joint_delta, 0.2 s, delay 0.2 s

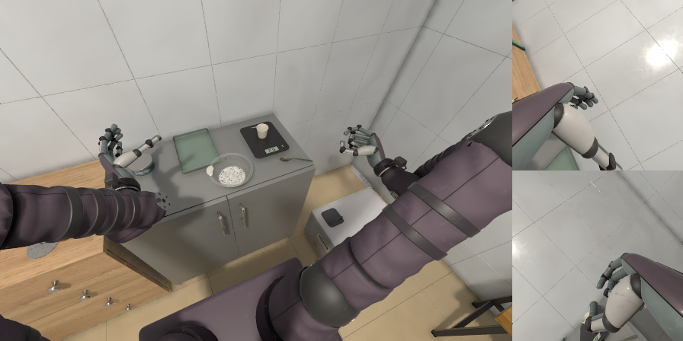R joints 79 14 7 116 101 81 -72, 424 -503 214, 78 62 -5, 62 -76 20, 13, tips 16 21 122, 16 63 123, 6 35 80, -9 32 70, -22 32 63. L joints -27 16 -5 141 19 -75 68, 587 98 303, 77 -62 16, -62 -78 -2, 114, tips 15 24 137, 21 -109 141, 4 -109 141, -13 -110 136, -28 -111 118. Torso joints 452. Camera 42 -32 692, 58 -25 -77, -39 -92 0

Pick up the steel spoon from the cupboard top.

R330517410477378338543499t500500500i500500501m500500500r500500500l501499500 L500500500500499500500500
